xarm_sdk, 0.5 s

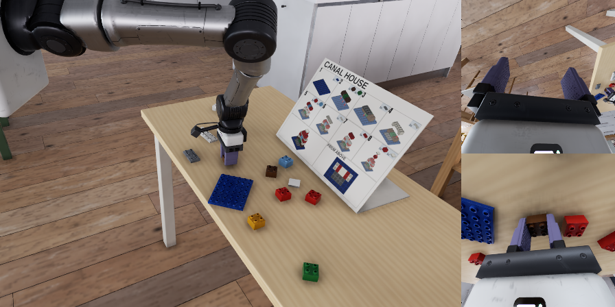R 222 -573 20, 1 0 -100, 93 36 0, 31. L 521 177 300, 7 -6 -100, 7 -100 7, 94. Base. Camera -675 -606 640, 83 3 -56, 6 -100 5
right.set_servo_cartesian([222.2, -572.7, 19.5, 179.8, 0.2, 111.1])
right.set_gripper_position(278)
left.set_servo_cartesian([520.7, 177.3, 299.7, 176.2, -3.9, 4.1])
left.set_gripper_position(850)
base.move(0.0, 0.0, 0.0)

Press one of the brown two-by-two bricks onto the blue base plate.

right.set_servo_cartesian([205.6, -578.6, 39.4, 179.7, 0.2, 107.6])
right.set_gripper_position(0)
base.move(-0.1, 0.2, 0.0)
